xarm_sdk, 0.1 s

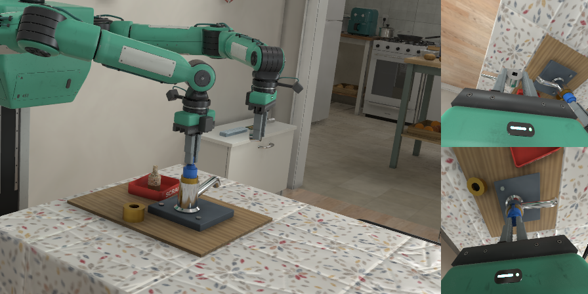R 708 0 166, 0 0 -100, -4 100 0, 9. L 738 255 201, 0 0 -100, 29 -96 0, 33. Base. Camera 1608 -1142 595, -56 79 -26, 79 60 10
right.set_servo_cartesian([707.7, 0.2, 166.5, 179.9, 0.0, -177.9])
right.set_gripper_position(69)
left.set_servo_cartesian([737.8, 255.0, 200.9, -179.8, 0.0, 16.7])
left.set_gripper_position(254)
base.move(0.0, 0.0, 0.0)

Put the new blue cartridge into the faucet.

right.set_servo_cartesian([708.0, 0.1, 159.3, 180.0, 0.2, -177.9])
right.set_gripper_position(0)
left.set_servo_cartesian([737.9, 255.1, 201.2, -179.7, 0.0, 16.7])
left.set_gripper_position(0)
